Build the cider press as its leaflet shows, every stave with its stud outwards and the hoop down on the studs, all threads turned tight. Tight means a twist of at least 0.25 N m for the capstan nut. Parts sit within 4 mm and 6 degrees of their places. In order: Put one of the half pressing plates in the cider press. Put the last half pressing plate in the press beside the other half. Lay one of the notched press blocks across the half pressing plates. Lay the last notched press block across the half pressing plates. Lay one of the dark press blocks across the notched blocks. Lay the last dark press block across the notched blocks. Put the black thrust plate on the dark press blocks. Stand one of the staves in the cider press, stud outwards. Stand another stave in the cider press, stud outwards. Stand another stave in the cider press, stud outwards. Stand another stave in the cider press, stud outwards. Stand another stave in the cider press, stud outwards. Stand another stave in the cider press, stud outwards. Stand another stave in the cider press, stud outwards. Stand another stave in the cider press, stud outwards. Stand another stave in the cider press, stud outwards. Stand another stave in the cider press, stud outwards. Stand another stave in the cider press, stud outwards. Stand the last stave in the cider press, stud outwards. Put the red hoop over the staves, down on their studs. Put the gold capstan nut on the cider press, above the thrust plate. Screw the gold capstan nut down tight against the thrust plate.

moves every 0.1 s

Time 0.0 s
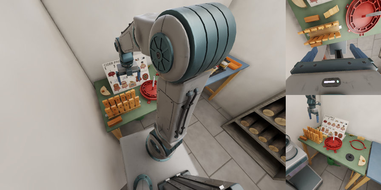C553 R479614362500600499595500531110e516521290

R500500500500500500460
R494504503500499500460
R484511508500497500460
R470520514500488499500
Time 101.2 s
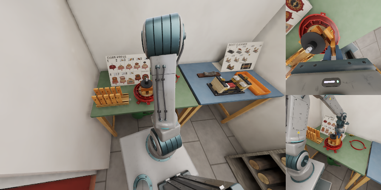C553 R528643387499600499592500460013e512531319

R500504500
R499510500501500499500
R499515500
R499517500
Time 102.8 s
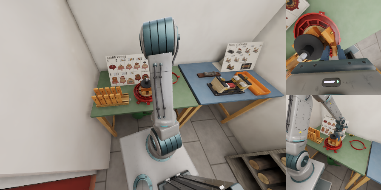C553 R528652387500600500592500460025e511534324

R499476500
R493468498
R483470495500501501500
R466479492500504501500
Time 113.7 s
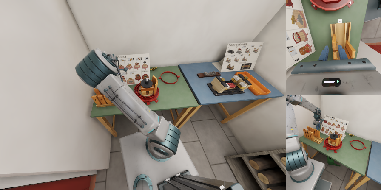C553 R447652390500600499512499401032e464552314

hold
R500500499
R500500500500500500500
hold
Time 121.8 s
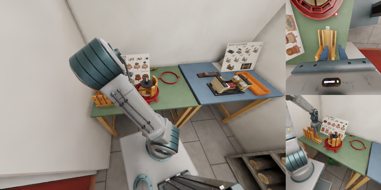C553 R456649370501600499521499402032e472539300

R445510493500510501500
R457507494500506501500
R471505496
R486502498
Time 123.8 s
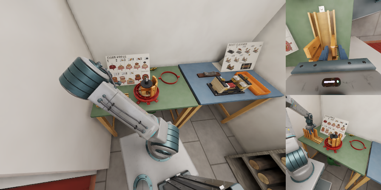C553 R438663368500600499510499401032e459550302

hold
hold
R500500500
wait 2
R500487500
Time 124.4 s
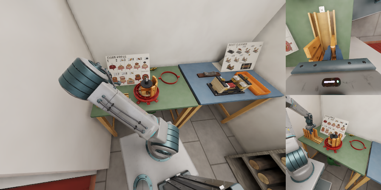C553 R438663368501600499510499401013e459550302

R502473501500499500500e508489491
R508461508501494501500e515484494
R516459516500487500500
R526466527500475500500
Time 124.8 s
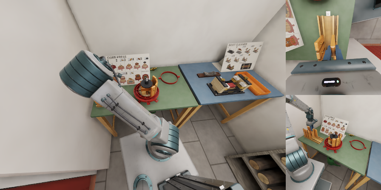C553 R442648372500600500523499403013e465545300

R532476533500466499500
R535484536500460500500
R535489536500459500500
R536493536501459500500
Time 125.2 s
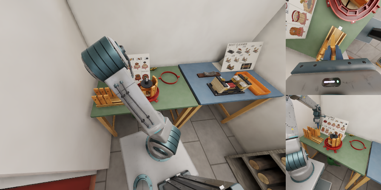C553 R454642385500600499566500425013e475541310

R536495536501459499500
R535496537501459499500
R535497537500459499500
R536497536500459500500
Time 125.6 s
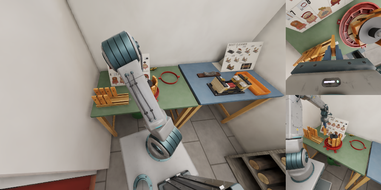C553 R470640401501600500598499480013e483542322

R537497535500459500500
R538497534500459500500e521508526
R538497532500458500500
R540497529500458500500
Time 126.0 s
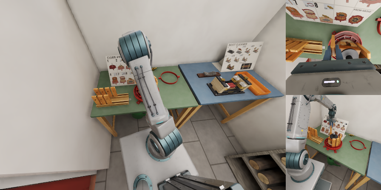C553 R485639415499600500593501538013e493545333

R544498525501459499500
R547498517500459499500
R549499507500460500500
R550500495500465500500
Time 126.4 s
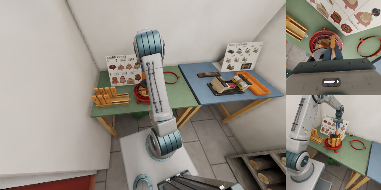C553 R502639420499600500563501577013e505546339

R548503487500473500500
R534508486500484499500
R519512492500493499500
R507510497
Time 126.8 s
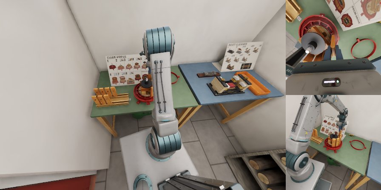C553 R517642416500600500541500591013e513543338

hold
R500500500500500500500
hold
hold
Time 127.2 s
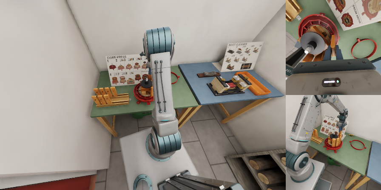C553 R517643416500600500540500591013e513543338

hold
R499506499
R498513498500499501500
R498518498
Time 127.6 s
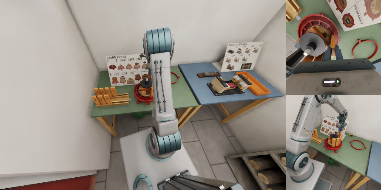C553 R516646415499600500540501592013e513544339

R500518499
R501516500
R500514500
R500508500
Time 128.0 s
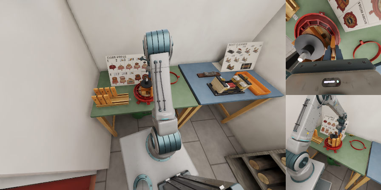C553 R516652415499600500540501592013e513546341

hold
hold
hold
R500500500
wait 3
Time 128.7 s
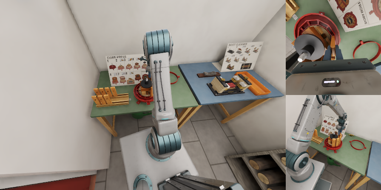C553 R516652415499600500540501592013e513546341

R500500500500500500512
hold
hold
hold
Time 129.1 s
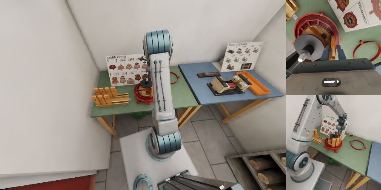C553 R516652415499600500540501592025e513546341

hold
hold
R500489500
R498477499
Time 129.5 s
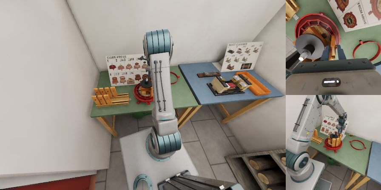C553 R516649415499600500540501592025e513545340

R491470497
R480473493
R463482488
R448493482499498500507
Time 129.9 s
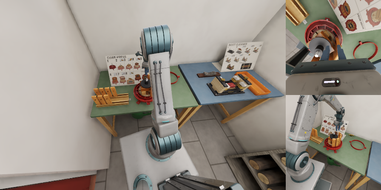C553 R506640412499600500540501592025e510541335

R440503480499493500500
R439508480500487500500
R439511479500484500500
R438511478500483500500
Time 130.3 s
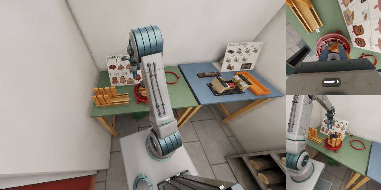C553 R481643404500600499522501597032e502540331

R438512479500484500500
R439511480500484501500e475506496
R439511479500483501500
R439511479500484500500
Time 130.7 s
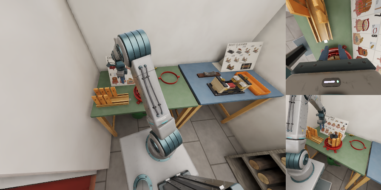C553 R456648395499600499499501600032e492542329

R442511480500487500500
R447510482500492500500
R459507486
R472505490500499501500
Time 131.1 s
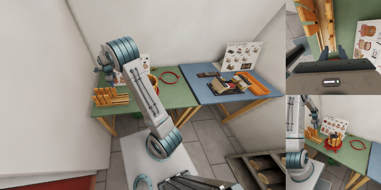C553 R437652389500600499489501599032e483547329

R486502495
hold
hold
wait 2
R503508500
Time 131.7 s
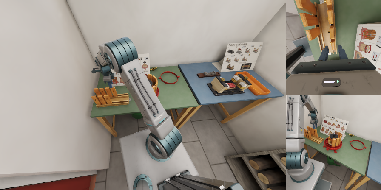C553 R434652388499600499489501599032e481548328

R505517499
R504520499
R501517500
R500513500
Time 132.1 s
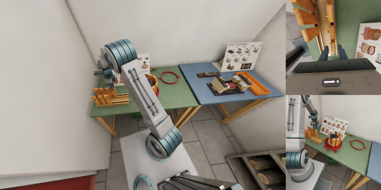C553 R435658387499600499489501599032e480550330

R500510500
R500505500
hold
hold
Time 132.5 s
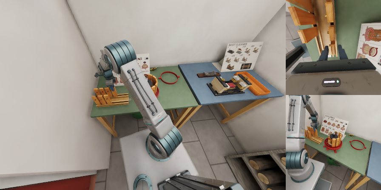C553 R435662388499600499489501599032e480551331

R500500500500499500468
hold
hold
hold
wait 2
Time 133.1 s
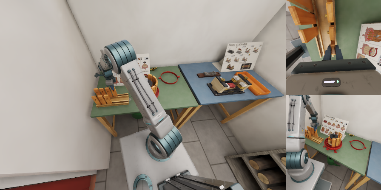C553 R435662388499600499488501599013e480551331

R501486500
R503473499
R513464496
R527466491
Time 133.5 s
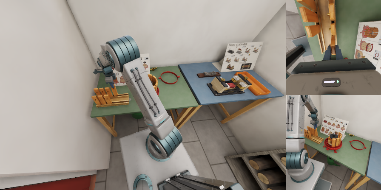C553 R439651386499600499488501599013e483546328

R544472486
R558479482
R565486481e534473474
R567490482
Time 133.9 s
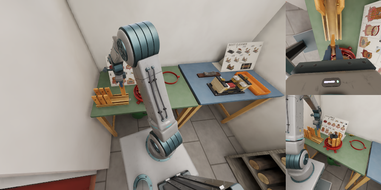C553 R462643379498600499488500599013e496534319

R567492485
R569492489500501499500
R569493493
R568494495
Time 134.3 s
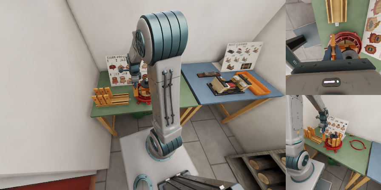C553 R489640375499600500489500599013e509527310

R564496498
R557498499
R539505500
R522511500
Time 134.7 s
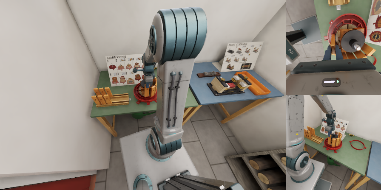C553 R509641374499600500489500599013e517525307

R508509500
hold
hold
R500500500
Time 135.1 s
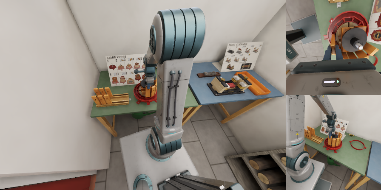C553 R510642374499600500489500599013e517526308

hold
R501505501
R502510501
R501515501499500500500
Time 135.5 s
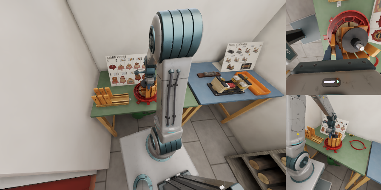C553 R511644375499600499489501599013e517526310

R501516501
R500514500
R500511500
R500506500
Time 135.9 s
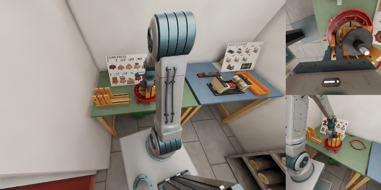C553 R511650375499600499489501599013e516528314

R500502500
hold
hold
R500500500
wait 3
R500500500500500500512
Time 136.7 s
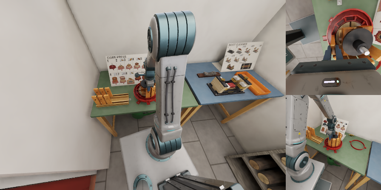C553 R511650375499600499489501599013e516528314

hold
hold
hold
hold
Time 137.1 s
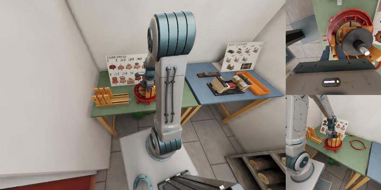C553 R511650375499600499489501599025e516528314

hold
hold
hold
hold
R500489500
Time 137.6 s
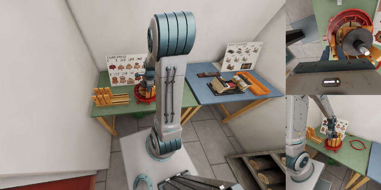C553 R511650375499600499489501599025e516528314

R498479499
R490476498
R477480497
R459488496
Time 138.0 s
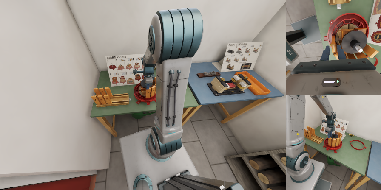C553 R507642374499600499489501599025e516526308

R445494495500500500507
R437500494
R435504494
R435507493
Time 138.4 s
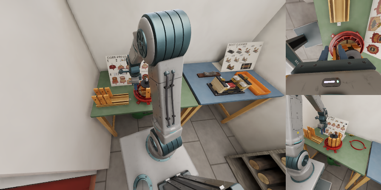C553 R486641372500600499489501599032e509527309

R436509493
R436511493
R437512494
R437512494
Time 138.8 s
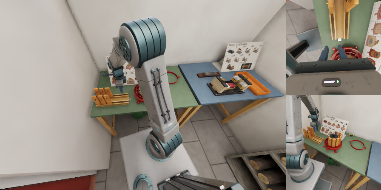C553 R457645369500600499489501599032e497532314

R438512494
R440512493e463519506
R445512494e465519504
R457509495e474516503
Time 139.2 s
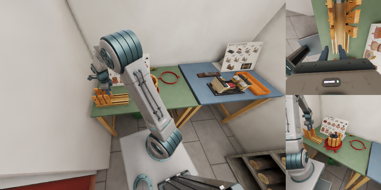C553 R433650367500600499489501599032e483539317

R472506497
R486502499
hold
hold
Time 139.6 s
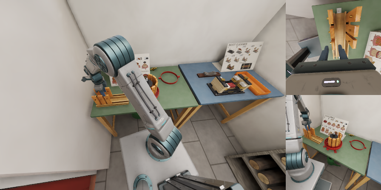C553 R425652366500600499489501599032e479543318

R501500500
hold
hold
R502507500
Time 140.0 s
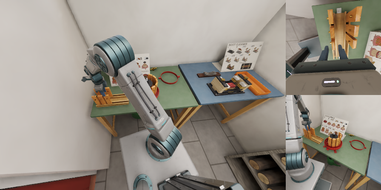C553 R425652366499600499489501599032e479543318

R503515500501500499500
R502519501
R500517500
R500514500
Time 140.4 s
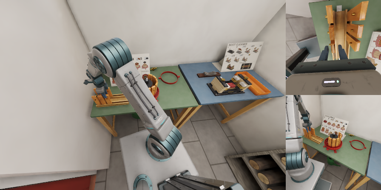C553 R426659366500600500489501599032e476545320

R500512500
R500510500
R500507500
R501503500
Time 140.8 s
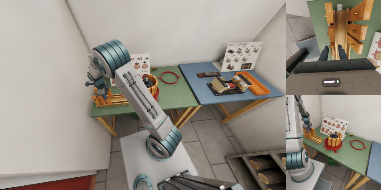C553 R425663366500600499489501599032e475547321

hold
R500500500
R500500500500500500468
hold
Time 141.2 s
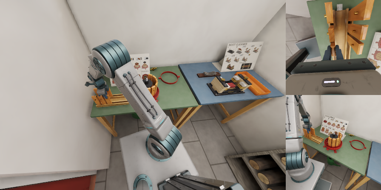C553 R426663366500600500489501599013e475547321

hold
hold
R500500500
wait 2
R500488500
R502475501500501501500
R509466507500506501500
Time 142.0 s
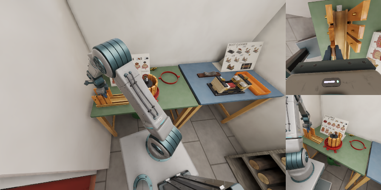C553 R426658366500600500489500599013e477545320

R517467514500512500500
R525474521500524500500
R529482524500534500500
R531490526499539500500
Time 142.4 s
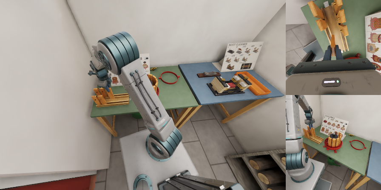C553 R434648374500600500520500598013e483540318

R530493526500539500500
R530495526500540500500
R529495524500540500500
R529496525500540500500
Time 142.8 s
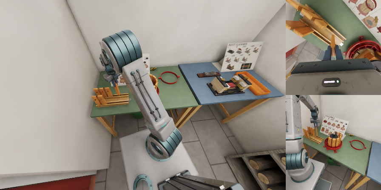C553 R445645383500600500564501577013e485540320

R529496525500539500500
R530496524500540500500e498504505
R531495524500540500500
R530496524500540500500
